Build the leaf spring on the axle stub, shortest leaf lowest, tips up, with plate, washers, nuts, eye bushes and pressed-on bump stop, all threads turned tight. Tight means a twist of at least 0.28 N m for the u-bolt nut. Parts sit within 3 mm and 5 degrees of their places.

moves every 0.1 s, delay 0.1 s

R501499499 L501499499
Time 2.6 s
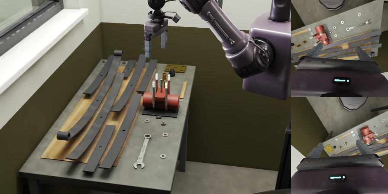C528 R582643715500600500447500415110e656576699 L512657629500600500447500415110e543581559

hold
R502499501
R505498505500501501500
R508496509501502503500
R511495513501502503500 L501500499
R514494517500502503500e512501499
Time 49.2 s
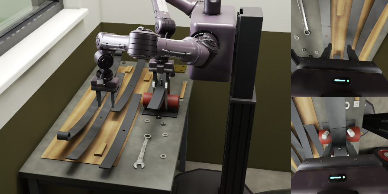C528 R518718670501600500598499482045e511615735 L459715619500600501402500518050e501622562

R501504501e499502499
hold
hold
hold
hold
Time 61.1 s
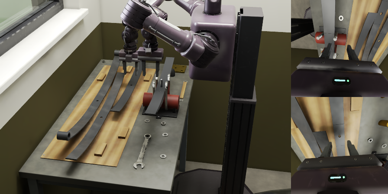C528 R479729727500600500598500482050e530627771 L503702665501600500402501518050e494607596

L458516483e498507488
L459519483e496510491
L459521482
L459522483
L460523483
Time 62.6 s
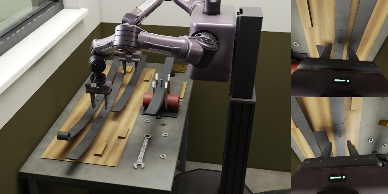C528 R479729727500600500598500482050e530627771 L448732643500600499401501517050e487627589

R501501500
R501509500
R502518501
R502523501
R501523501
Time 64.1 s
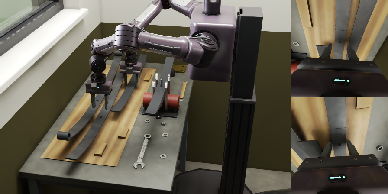C528 R480746728500600500598500482050e526638771 L448731643500600500401500517050e487627589

hold
R501499500500500500490
R501499500500500500490
R501499500500500500490
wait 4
L501490500
R501497500 L501479500
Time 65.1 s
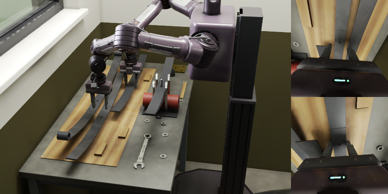C528 R479746728500600500598500482045e526638771 L448731643500600499401500517050e487627589

R501488500 L501471499
R501478499 L501469499
R502469493 L502473499
R508463487 L503480499
R513461479 L502489498
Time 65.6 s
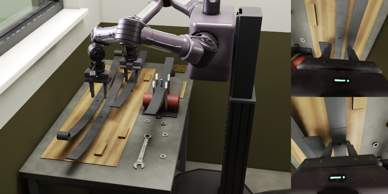C528 R481739727501600500598499482045e528635772 L448717644500600500401500517050e489620587

R517462472e500483495
R520464468e497485492
R521464467e497484492
R522464466e497477488
R522464466e497472484
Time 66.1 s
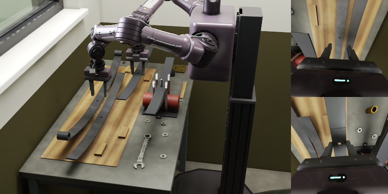C528 R491720712500600501598500481045e528627770 L448715643500600499401500517050e490619587

R522465465e496473481
R522466464e497470478
R522469463e497473477
R523472461e494480477
R525478460e490487475
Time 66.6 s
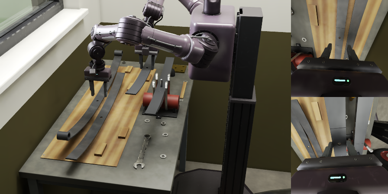C528 R503705693500600501598500481045e527612760 L448715643500600499401500517050e490619587

R527484459e487490473
R527491460e486493471
R526496462e485496470
R520501472e488500476
R512504482e491502485
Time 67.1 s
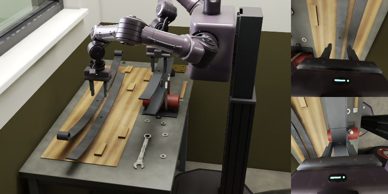C528 R517701673500600501598500481045e520607744 L448715643500600500401500517050e490619587

R506502492e496502493
Re500500499
hold
hold
L502499500
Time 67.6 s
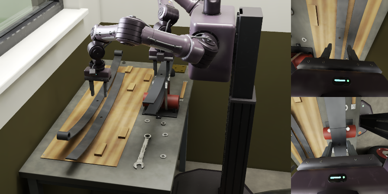C528 R518703670500600500598500482045e518607740 L448715643500600500401500517050e490619587

hold
hold
L502499501
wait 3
R502502500
R502509500
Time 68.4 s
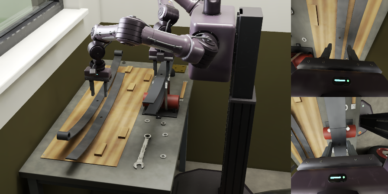C528 R518703670500600500598500482045e518607740 L448715643500600500401500517050e490619587

R502511500
R501509500
R501504500
hold
hold
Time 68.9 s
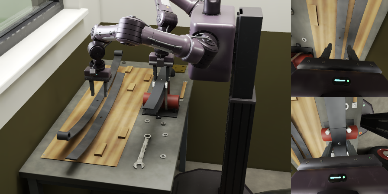C528 R518710670500600500598500482045e515611738 L448716643500600500401500517050e490619587

hold
hold
R501503500e498502499
R501510500e496505497
R502511500e495507496
R501508500e496506497
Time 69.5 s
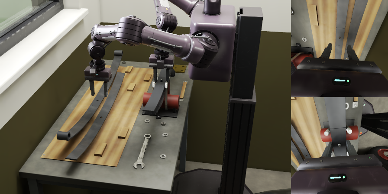C528 R518713670500600500598500482045e513612737 L448715643500600500401500517050e490619587

R501505500e498504498
R502507500500500500511e498503500
R502504500e499502500
Re501498500
hold
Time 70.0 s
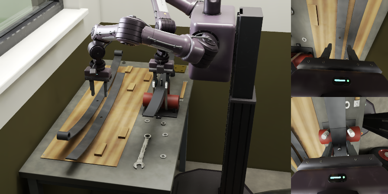C528 R518718670500600500598500482045e512615735 L448715643500600500401500517050e490619587

hold
hold
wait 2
R501499501
R502499502
hold
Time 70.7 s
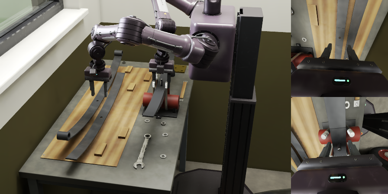C528 R519718670500600500598500482056e512614735 L448715643500600500401500517050e490619587

hold
hold
R501487500 L501509500e498503503
R500473500 L501519500e496508504
R494464502 L502526500e494513504
R485463504500500500494 L502528501e493516505
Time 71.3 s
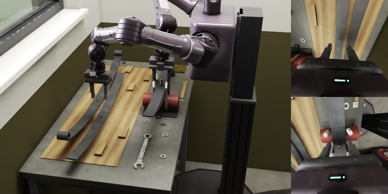C528 R519712670500600500598500482056e514611737 L448720643500600500401500517050e489621587

R470476506 L501525501e494514505
R457492508 L501519500e496511504
R451504510 L500510500e498506502
R452512510
R454517510
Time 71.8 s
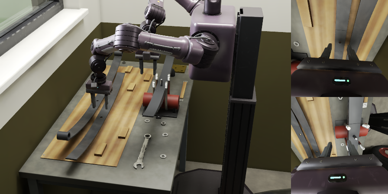C528 R500703673501600500598499482050e518608741 L448732643500600500401500517050e486627589

R455520509
R455521509
R456522509e487514485
R456522509e487514482
R455522508
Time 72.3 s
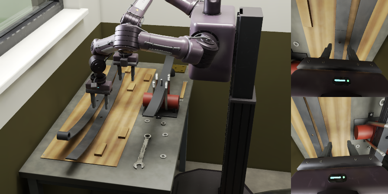C528 R475714678501600500598499482050e512615736 L448731643500600500401500517050e487627589

R456523508
R457523508500499501500
R458522509
R460520508
R468515505
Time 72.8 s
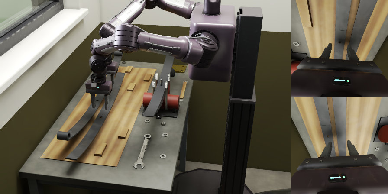C528 R450726682501600500599499483050e505626724 L448731643500600500401500517050e487627589

R478511503e493527480
R490506502
L502499501
hold
hold
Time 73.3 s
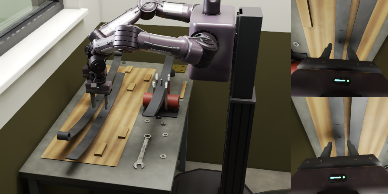C528 R439732684501600500599499483050e502635717 L448731643500600500401500517050e487627589

L501511503
L501523505
L501527505e494524504
L501525503501500501500
L501521500
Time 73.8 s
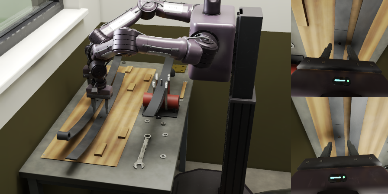C528 R439732684500600500599500483050e502635717 L448739645500600500402500517050e485633591

L502514500
L502506501
hold
L501499500
L501499500500500500460
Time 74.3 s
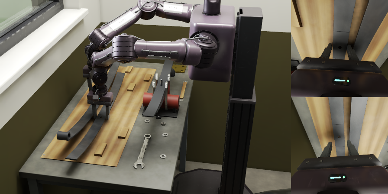C528 R439732684500600500599500483050e502635717 L448746645500600500402499517050e484637591

L501499500500500500460
L501499500500500500460
hold
L501499500499500500460
L502499500499500500490
L502499500500500500490
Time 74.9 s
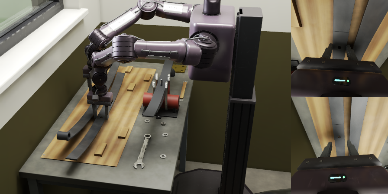C528 R439732684500600500599500483050e502635717 L448746645500600500402500517045e484637591

L502499500500500500490
hold
hold
hold
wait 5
L502488500
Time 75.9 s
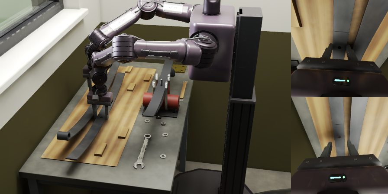C528 R439732684500600500599500483050e502635717 L448746645499600500402499517045e484637591

L503477501
L505467505
L514459507
L525458510
L533460513e505482497
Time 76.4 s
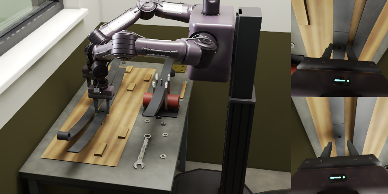C528 R438732684500600500599500483050e502635717 L451737645500600500401500517045e485632588

L539463514e505484498
L540464515e506482499
L541465515e505485501
L542466515e505485503
L543467515e507479507
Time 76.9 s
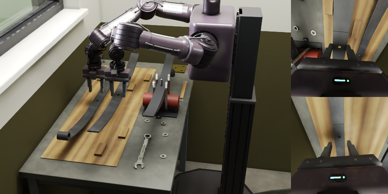C528 R439732684500600500599500483050e502635717 L471719653499600500401499516045e489623586

L544469515e509474510
L545470516e508478511
L545472516e506484513
L546476516e504488515
L548480517e503489519
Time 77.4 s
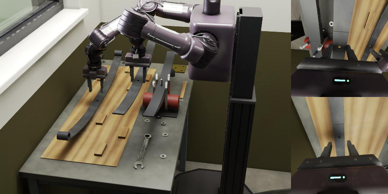C528 R439732684500600500599500483050e502635717 L494705661499600500401499516045e492612591

L548487517e502492524
L545493516e501496526
L535499512e500500522
L522503508e499502515
L510501504e499503507
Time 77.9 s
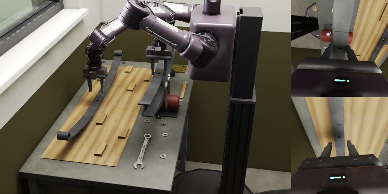C528 R439732684500600500599500483050e502635717 L516701669499600500401499516045e492609603

Le500500502
hold
hold
L502501501499500501500e501500505
L502508501498500501500e500502510
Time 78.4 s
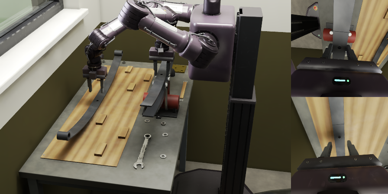C528 R439732684500600500599500483050e502635717 L519703670500600500402500517045e492610606

L501511500e499505509
L501510500499500500500e498506506
L502504500e498504503
L502498499e500500500
Le501498498
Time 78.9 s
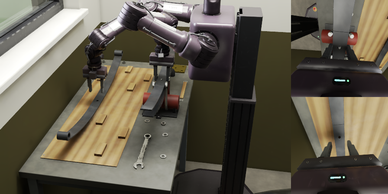C528 R439732684500600500599500483050e502635717 L519710670499600497402500517045e491613610

hold
R502501500 L501496500
R502511501500501500500 L501503500
R502521502e497523497 L501511500
R502526503 L501511500
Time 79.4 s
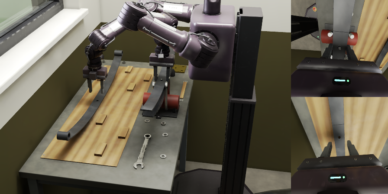C528 R439734684500600500598500482050e502636717 L519711670499600498402499517045e490613611

R501525502 L501506500
R502519500 L502500499
R502513499
R502506500
hold
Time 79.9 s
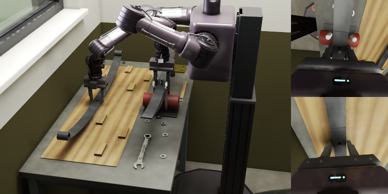C528 R439746685501600500598499482050e501646715 L519716670499600498401499517045e489616612

hold
R502499500500501501460 L501501500500500500511
R502499500500501501460
R502499500500500500460 L501501500499500501500
hold
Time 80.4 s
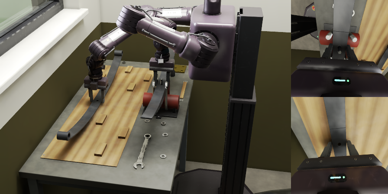C528 R439746684500600500598500481050e501646716 L519716670499600498401500517045e489616612

R502499501500500500460
R502499500500500500490
R502499500500500500490
R502499500500500500490
hold
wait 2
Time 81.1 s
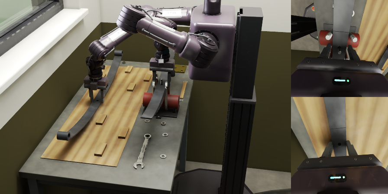C528 R439747684500600500598500481045e501646715 L519717670499600497401499517056e489616613

hold
L501486500e503491493
L500473499e506484486
L494467494502500499500e506484472
L486467488504500499500
L475475480506500499500
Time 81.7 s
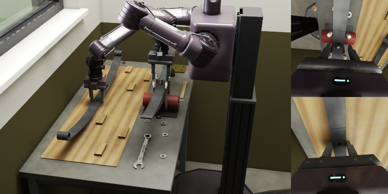C528 R439747684500600500598500482045e501646715 L516706669499600500401499517056e491611607

L466485474508500498500
L462491471508500498500
R502497501 L461494470506500499500
R502487501 L461495471504500500500
R503476500 L462496471503500500500e516509465
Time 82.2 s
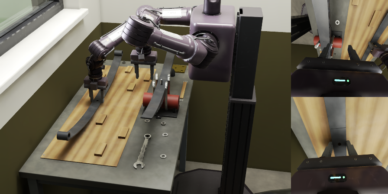C528 R439747684500600500598500482045e501646716 L497699653502599513401500517056e497615574

R509466499 L462497471
R520462497 L463497470
R534457494 L463498470e510498488
R542459493 L462499470500500501500e509496492
R546463492 L462498471e504500495
